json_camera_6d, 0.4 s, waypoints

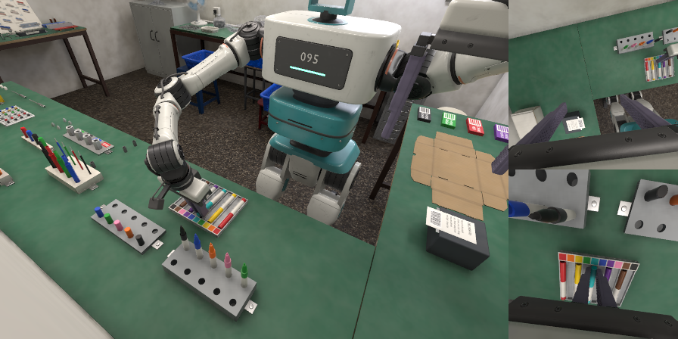R -159 121 732, 11 58 81, -85 -36 38, 14. L 264 -36 347, -3 76 65, -82 -39 42, 128. Base. Camera 604, 3 -76 -65
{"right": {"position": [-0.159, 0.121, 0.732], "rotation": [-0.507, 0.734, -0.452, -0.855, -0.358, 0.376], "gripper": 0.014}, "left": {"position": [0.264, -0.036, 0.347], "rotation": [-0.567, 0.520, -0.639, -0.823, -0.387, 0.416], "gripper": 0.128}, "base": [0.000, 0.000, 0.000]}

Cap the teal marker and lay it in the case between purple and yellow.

{"right": {"position": [-0.157, 0.123, 0.737], "rotation": [-0.500, 0.740, -0.450, -0.858, -0.353, 0.373], "gripper": 0.029}, "left": {"position": [0.264, -0.036, 0.347], "rotation": [-0.567, 0.520, -0.638, -0.823, -0.387, 0.415], "gripper": 0.128}, "base": [0.000, 0.000, 0.000]}
